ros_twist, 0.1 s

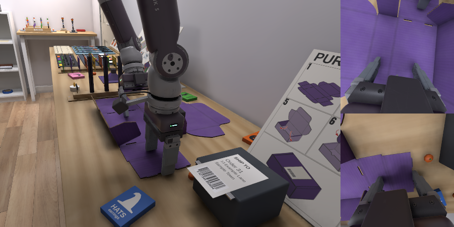R 454 -191 17, -1 6 -100, 2 -100 -6, 82. L 497 54 20, 1 -53 -85, -100 -2 0, 90. Base. Camera 267 -588 318, 42 81 -40, 90 -44 6

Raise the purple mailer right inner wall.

right_twist: {linear: {x: -0.001, y: 0.011, z: 0.048}, angular: {x: 0.00, y: 0.00, z: 0.00}}
right_gripper: {position: 0.080}
left_twist: {linear: {x: 0.000, y: 0.000, z: 0.000}, angular: {x: 0.00, y: 0.00, z: 0.00}}
left_gripper: {position: 0.090}
cmd_vel: {linear: {x: 0.000, y: 0.000}, angular: {z: 0.00}}
